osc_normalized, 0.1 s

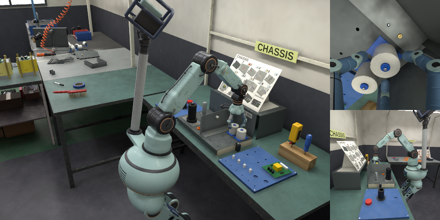R 511 41 94, 1 0 -100, 98 22 1, 70, tips 0 -43 146, 37 22 146, -37 22 146. Base. Camera -565 -1111 961, 40 80 -45, 90 -45 0

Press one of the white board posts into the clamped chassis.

[-0.006, -0.011, 0.056, 0.000, -0.001, 0.007, 0.19, 0.000, 0.037, 0.000, -0.031, -0.019, 0.000, 0.032, -0.019, 0.000, 0.000, 0.000, 0.000]
